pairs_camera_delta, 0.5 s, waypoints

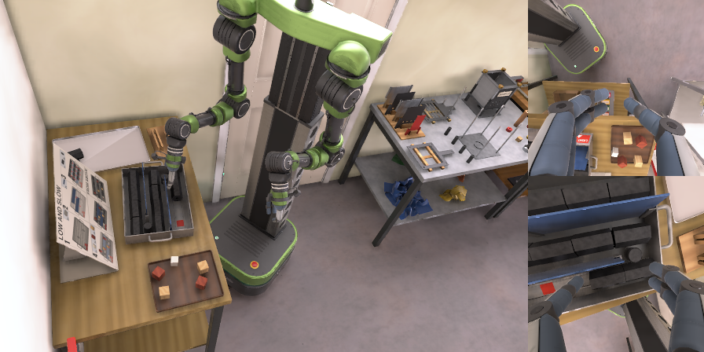R -392 -6 1725, -33 51 79, -11 -85 51, 92, tips 0 -55 145, 12 54 147, -12 54 147. L 35 148 1581, -16 64 75, 26 76 -59, 21, tips 0 20 146, 12 -18 146, -12 -19 147. Base. Camera 1484, 16 -64 -76

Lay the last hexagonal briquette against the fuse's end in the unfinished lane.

R: position x=-202 y=-73 z=+13 rotation rx=-21.0 ry=+17.7 rz=+17.2 grip=+1 thumb thumb_x=+0 thumb_y=+0 thumb_z=+0 index index_x=+0 index_y=+0 index_z=+0 middle middle_x=+0 middle_y=+0 middle_z=+0 | L: position x=-1 y=+0 z=+0 grip=-1 index index_x=+0 index_y=+0 index_z=+0 middle middle_x=+0 middle_y=+0 middle_z=+0 | base forward=+0 left=+0 turn_left=+0.0
